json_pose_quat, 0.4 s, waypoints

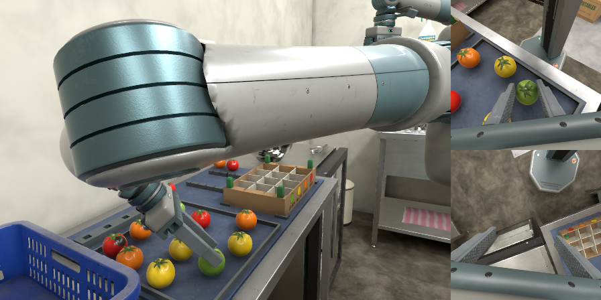R 490 -254 381, 0 0 -100, 0 100 0, 128. L 296 510 59, -15 -60 -79, -97 25 0, 47. Base. Camera -189 709 405, 87 -43 -24, -46 -89 -5
{"right": {"position": [0.490, -0.254, 0.381], "rotation": [0.001, 0.000, -1.000, 0.001], "gripper": 0.128}, "left": {"position": [0.296, 0.510, 0.059], "rotation": [0.259, 0.579, -0.747, 0.200], "gripper": 0.047}, "base": [0.000, 0.000, 0.000]}

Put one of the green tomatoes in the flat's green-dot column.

{"left": {"position": [0.301, 0.503, 0.084], "rotation": [0.257, 0.579, -0.747, 0.200], "gripper": 0.045}}
